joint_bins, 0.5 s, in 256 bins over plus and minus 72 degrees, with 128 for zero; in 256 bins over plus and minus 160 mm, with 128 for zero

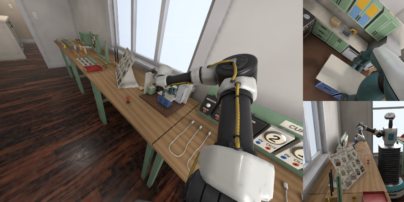R joints -18 120 96 77 -69 115, 472 -619 101, 0 0 -100, -1 -100 0, 53, tips 15 12 124, 23 81 125, 6 81 125, -10 42 56, -22 42 51. Torso joints 199. Base. Head -45 30. Camera 146 -70 503, 51 -61 -61, -70 -71 13

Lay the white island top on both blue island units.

126 128 128 127 130 130 102 128 128 128 128 128 128 128 128 128 128 128 128 128 128 128 128 128 128 128 128 128
